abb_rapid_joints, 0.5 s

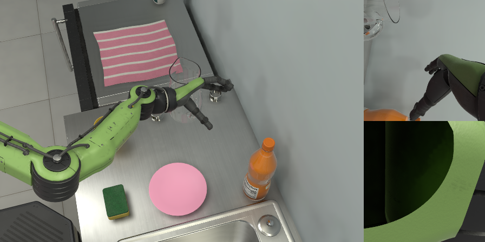R joints -14 82 92 -40 34, 505 -667 300, 20 -82 -53, 97 9 24, 96, tips 15 -12 123, 21 106 124, 4 106 125, -13 107 122. Torso joints 885. Camera -133 -930 1232, 49 29 -82, 49 -87 -1
MoveAbsJ [-14.1,81.5,92.3,-40.1,34.0], vmax, fine, tool0;
g_MoveTo 96.0;
Set_thumb [15.0,-12.0,123.1];
Set_index [21.1,105.6,124.2];
Set_middle [4.0,106.3,125.3];
Set_ring [-12.5,106.7,121.6];
Set_torso [885.2];

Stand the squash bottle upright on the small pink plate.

MoveAbsJ [9.7,66.6,79.7,-49.7,-4.8], vmax, fine, tool0;
Set_thumb [14.9,-12.0,123.1];
